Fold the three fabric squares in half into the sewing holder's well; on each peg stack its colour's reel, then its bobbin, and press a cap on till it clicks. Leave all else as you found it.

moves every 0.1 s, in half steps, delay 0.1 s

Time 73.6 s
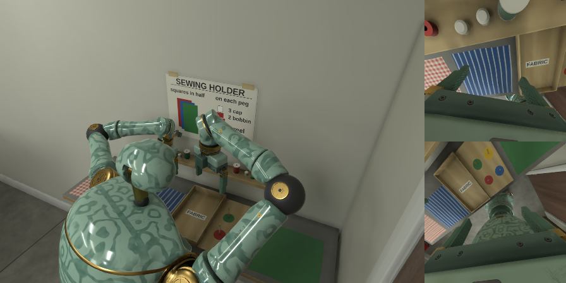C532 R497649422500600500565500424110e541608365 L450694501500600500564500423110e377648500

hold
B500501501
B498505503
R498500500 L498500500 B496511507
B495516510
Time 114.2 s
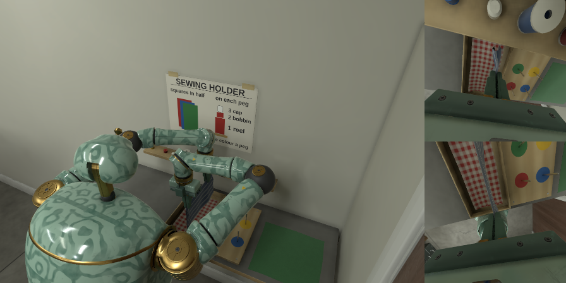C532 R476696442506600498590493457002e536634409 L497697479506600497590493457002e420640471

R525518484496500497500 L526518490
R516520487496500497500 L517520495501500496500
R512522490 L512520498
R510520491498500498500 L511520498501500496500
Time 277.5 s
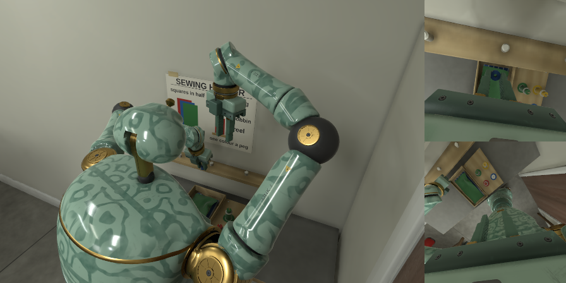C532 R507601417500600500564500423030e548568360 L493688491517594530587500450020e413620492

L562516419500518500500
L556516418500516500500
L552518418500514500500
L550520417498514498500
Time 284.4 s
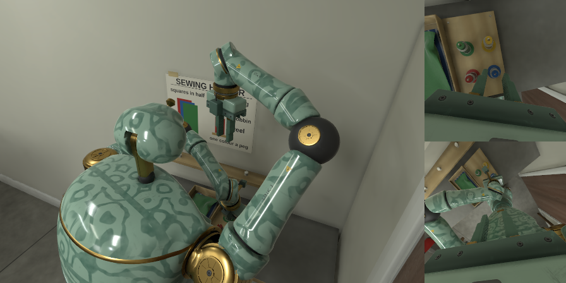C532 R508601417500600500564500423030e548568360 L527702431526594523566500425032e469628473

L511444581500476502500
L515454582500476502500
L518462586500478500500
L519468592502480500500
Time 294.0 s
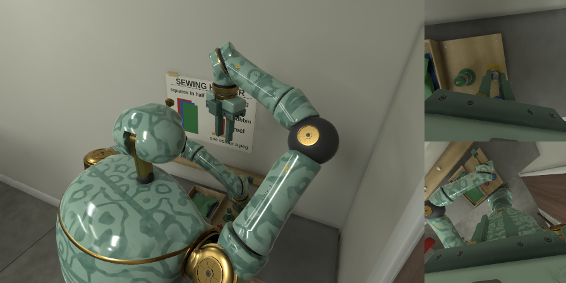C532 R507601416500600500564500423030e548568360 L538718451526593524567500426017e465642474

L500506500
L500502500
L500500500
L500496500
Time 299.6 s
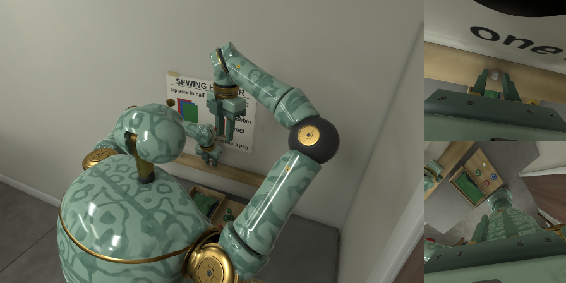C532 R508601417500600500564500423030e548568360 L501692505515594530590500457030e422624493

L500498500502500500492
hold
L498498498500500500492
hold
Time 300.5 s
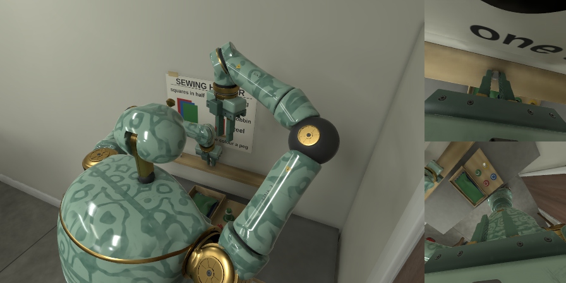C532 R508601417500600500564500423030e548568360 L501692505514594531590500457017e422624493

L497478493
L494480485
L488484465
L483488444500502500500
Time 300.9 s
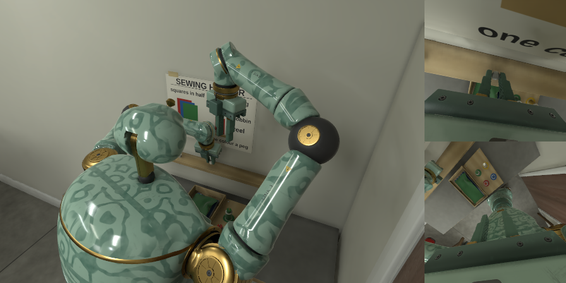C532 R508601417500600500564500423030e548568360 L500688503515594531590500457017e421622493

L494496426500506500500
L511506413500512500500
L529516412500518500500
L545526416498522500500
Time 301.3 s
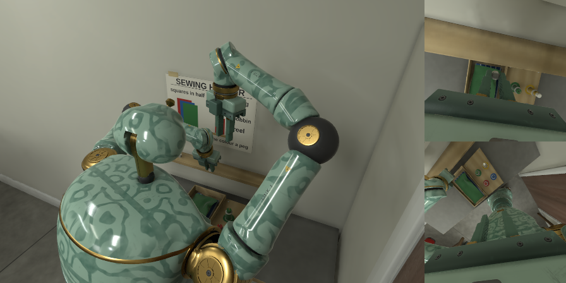C532 R507601417500600500564500423030e548568360 L500688487517594530587500451017e422621492

L553536426498522500500
L556546430500522500500
L556554434500520500500e570530483
L550558442500518500500e564534480
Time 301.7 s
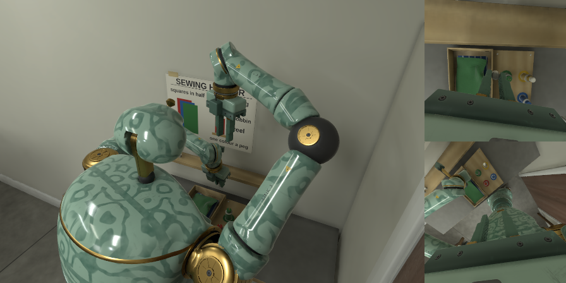C532 R508601417500600500564500423030e548568360 L511697471521594527578501438017e436625490

L536552453500516498500
L522544465500512498500
L514534476498508498500
L509528483500506500500
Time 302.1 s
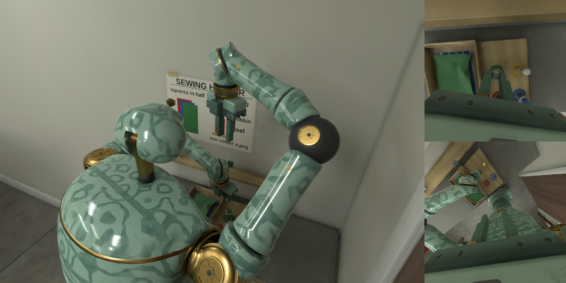C532 R508601417500600500564500423030e548568360 L518707461523594525572500430017e447632487

L504522489500504500500
L504516490
hold
hold
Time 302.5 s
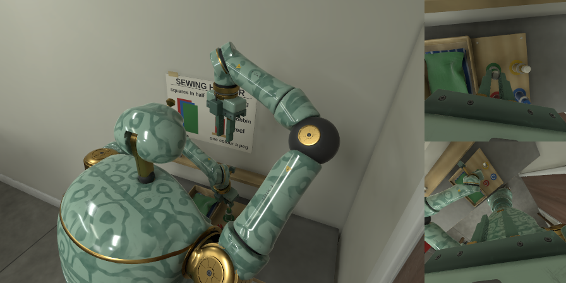C532 R508601417500600500564500423030e548568360 L520712459524594524570500429017e449636485

hold
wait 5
L498506500
L498512500
L500514500
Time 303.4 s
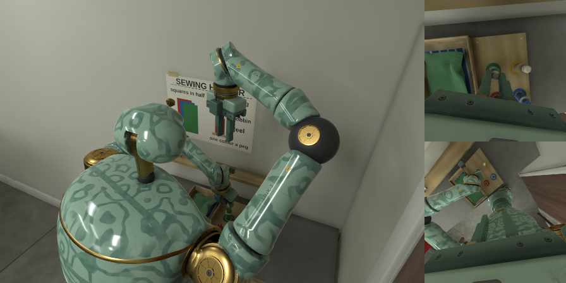C532 R508601417500600500564500423030e548568360 L520712459524594524570500429017e450636485

L500512500
L498508500
L498506500
hold
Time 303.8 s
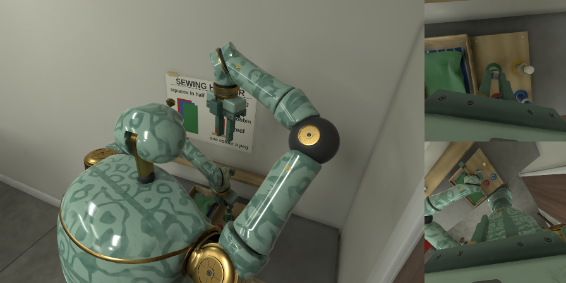C532 R508601417500600500564500423030e548568360 L520715459524594524570500429017e450638485

L500504500
L500504498
L500504498
L498504500
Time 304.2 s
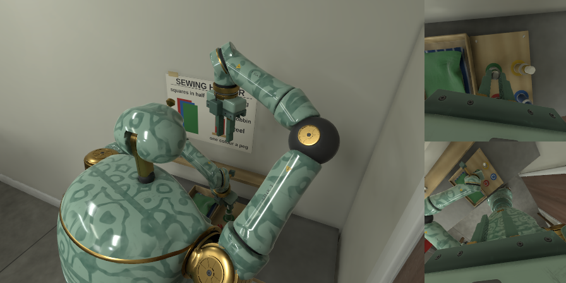C532 R508601417500600500564500423030e548568360 L520716459524594524570500429017e450639485

L498504500
hold
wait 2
L500502500
L500504500
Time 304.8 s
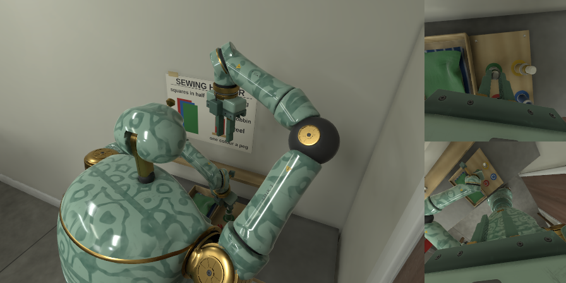C532 R508601417500600500564500423030e548568360 L520717459524594524570500429017e450639485

L498506500
L498506500
L498508500
L498510500
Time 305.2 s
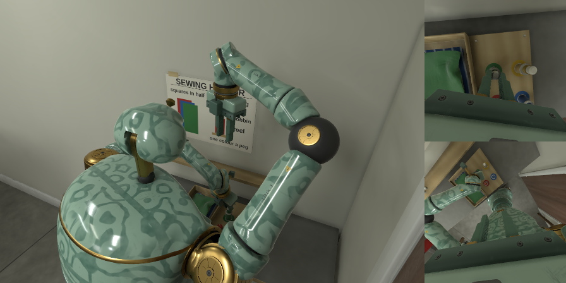C532 R508601416500600500564500423030e548568360 L520717459525594524570500429017e450640485

L498512500
L498514500
L498516500
L498518500
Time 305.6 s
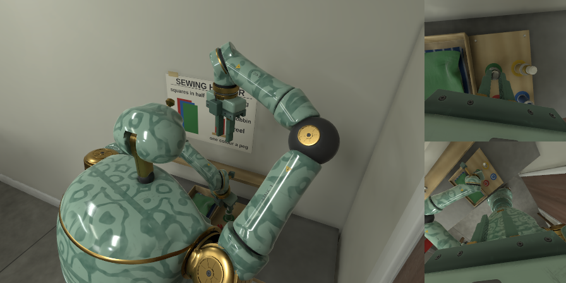C532 R507601416500600500564500423030e548568360 L520718459525594524570500429017e450640484

hold
hold
L498516500
L498512500
L498510500
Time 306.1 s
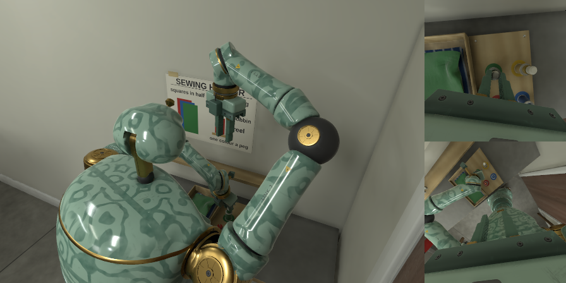C532 R507601416500600500564500423030e548568360 L520718459525594525570500429017e450640484

L498506500
L498504500
L498500500
L498498500
L498494500
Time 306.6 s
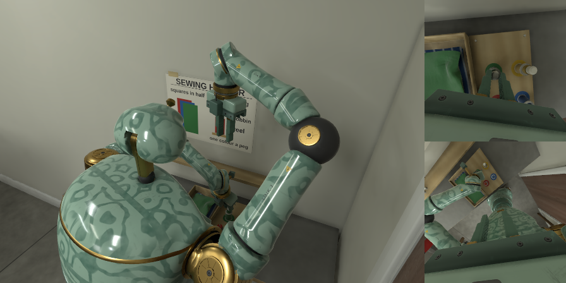C532 R508601417500600500564500423030e548568360 L520718459525594524570500429017e450640485

hold
hold
hold
L498494500500500500510
L498494500500500500509
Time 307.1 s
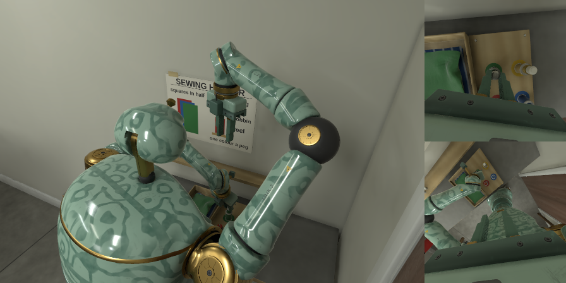C532 R508601417500600500564500423030e548568360 L520718459524594524570500429017e450640485

hold
hold
hold
hold
hold
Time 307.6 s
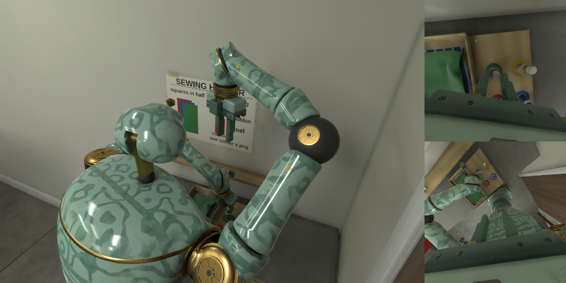C532 R508601417500600500564500423030e548568360 L519717459524594524570500429026e449640485

L500492498
L500482498
L500474500
L498466500
L498458498
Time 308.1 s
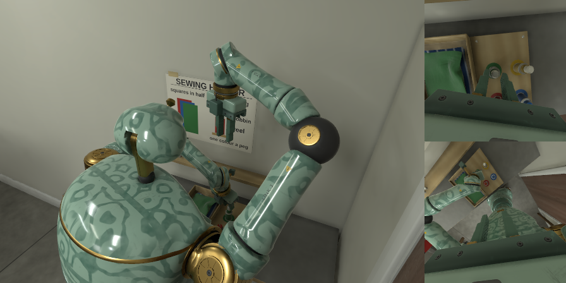C532 R508601417500600500564500423030e548568360 L520714459524594524570500429026e449638485

L496450499
L480448513500496500500
L461448528500492500500
L442454545500490500500
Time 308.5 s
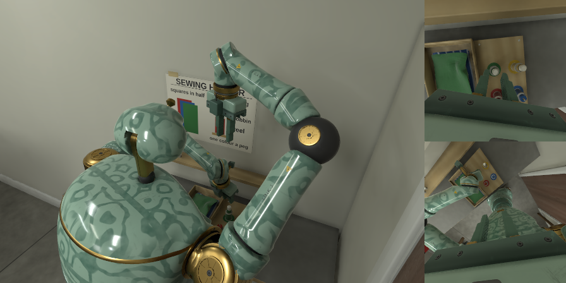C532 R508601416500600500564500423030e548568360 L518704460524594524571500429026e447631487

L428460557500488500500
L419464561500486502500
L420468564500486502500
L425472562500486502500
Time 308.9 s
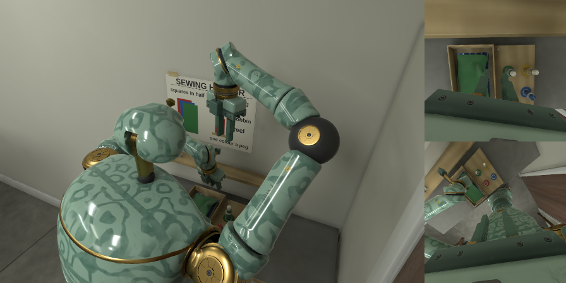C532 R508601417500600500564500423030e548568360 L503695471522594526576499435026e429625492

L427474561502488502500
L429474559502488502500
L429474559500488500500
L429476563500488500500
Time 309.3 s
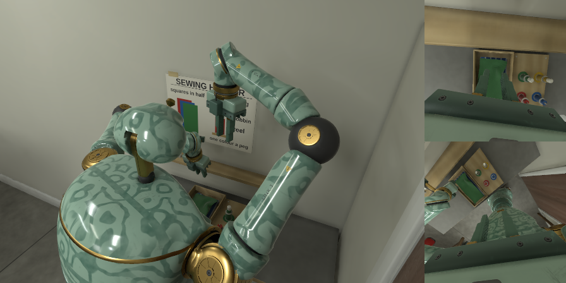C532 R508601417500600500564500423030e548568360 L488689485519594528582500443026e410622492

L429480563500488502500
L434482564500490502500
L438484567500490500500
L444490566502490500500e448498481
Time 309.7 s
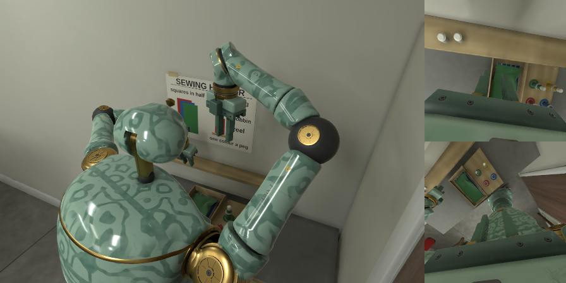C532 R508601417500600500564500423030e548568360 L474684498517594529586500449026e392623489

L451496565502492502500
L465502561500494502500
L477510555500494500500
L487516542
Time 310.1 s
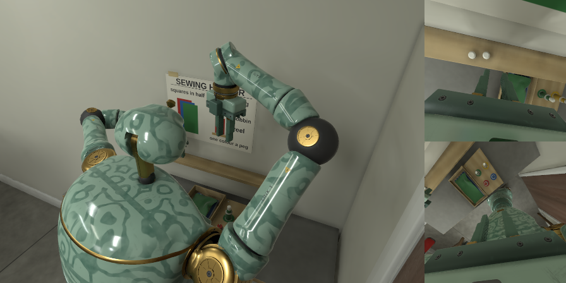C532 R508601417500600500564500423030e547569360 L463683513515594530589500454026e383623485

L490516533
L494512525502498500500
L497508520
hold
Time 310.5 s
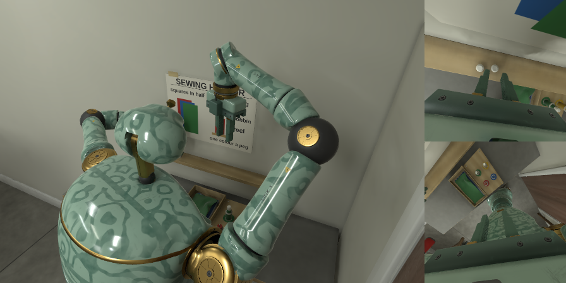C532 R508601417500600500564500423030e547569360 L461687521515594531590500456026e383625485

L500500502
hold
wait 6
L502502500
L504506501
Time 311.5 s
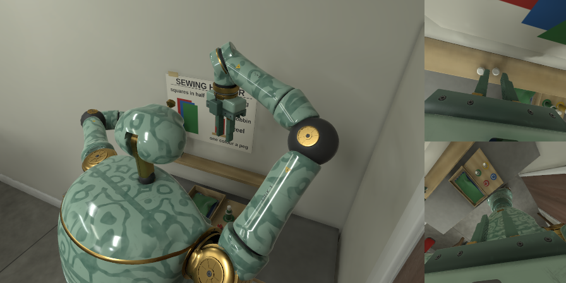C532 R508601417500600500564500423030e547569360 L461687522515594531590500457026e383625485

L504510501
L502512500
L502512502
L501512504
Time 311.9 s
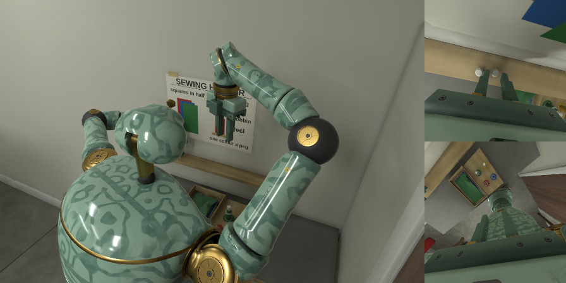C532 R508601417500600500564500423030e547569360 L462689522515594531590500457026e384625486

L501512504
L502508502
L500504500
hold
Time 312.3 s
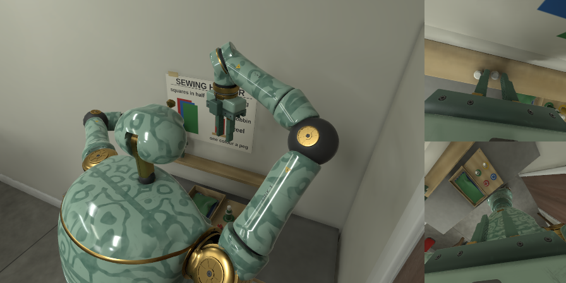C532 R508601417500600500564500423030e547569360 L462692523515594531590500457026e385626486

hold
hold
L500498498500500500492
hold
L500500500500500500492
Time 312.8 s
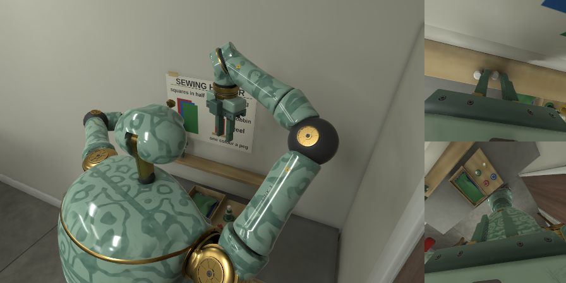C532 R508601417500600500564500423030e547569360 L462692523515594531590500457020e385626486

L500500500500500500492
hold
L500500498500500500493
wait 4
L498490500
L498482498
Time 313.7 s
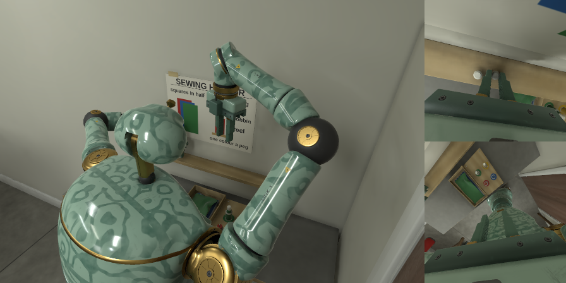C532 R508601417500600500564500423030e547569360 L463692523515594531590500457017e385626486

L497478491
L497480483
L494482464
L495488444
